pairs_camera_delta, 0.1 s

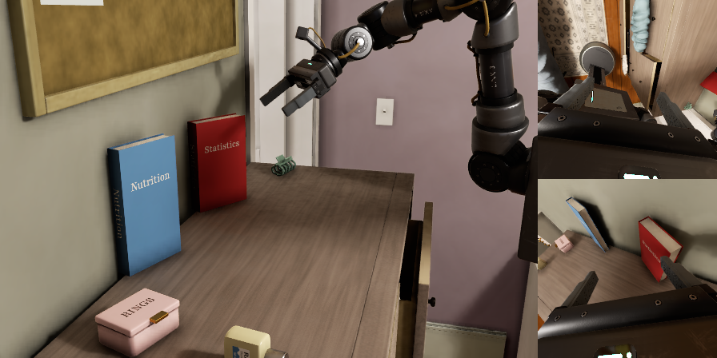R 17 -157 1222, -77 63 -13, -38 -28 88, 110. L 547 -142 788, -21 87 45, -84 -40 37, 110. Camera 458, -1 -95 -31

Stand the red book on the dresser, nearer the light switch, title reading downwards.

done
